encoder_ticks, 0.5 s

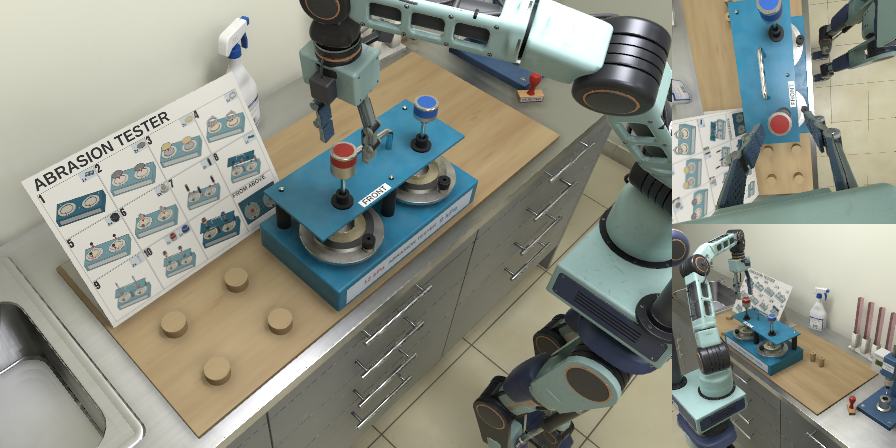R joints -77 38 -58 66 23 94 105, 426 348 326, 2 -15 -99, -99 -17 1, 70. Torso joints 426. Base. Camera -91 887 1002, 46 -46 -76, -70 -72 1
1177,2479,1385,2798,2313,3120,3248,70,426,0,0,2048

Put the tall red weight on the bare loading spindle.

1106,2399,1370,2848,2294,3125,3282,80,426,0,0,2048
